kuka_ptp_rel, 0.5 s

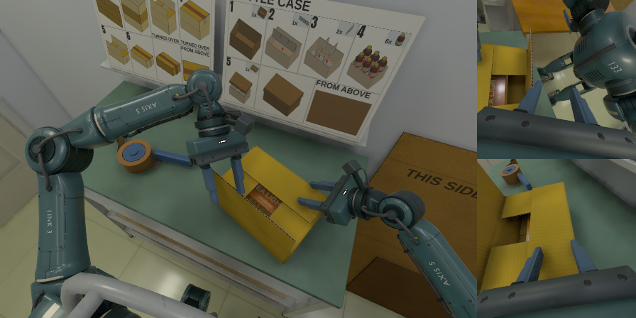R joints 102 54 -88 102 -56 55 -31, 496 -106 120, 21 74 -64, 96 -27 -1, 50. L joints 126 29 -101 80 -16 99 -60, 362 55 239, -54 -43 -72, -79 56 25, 50. Torso joints 220. Base. Camera 167 -62 679, 52 24 -82, 41 -91 -1

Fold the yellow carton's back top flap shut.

R: PTP_REL {A1 -0.02, A2 0.06, A3 -0.01, A4 0.09, A5 -0.03, A6 -0.05, A7 0.01}
L: PTP_REL {A1 -2.87, A2 3.08, A3 -3.04, A4 4.66, A5 1.40, A6 -7.46, A7 10.72}
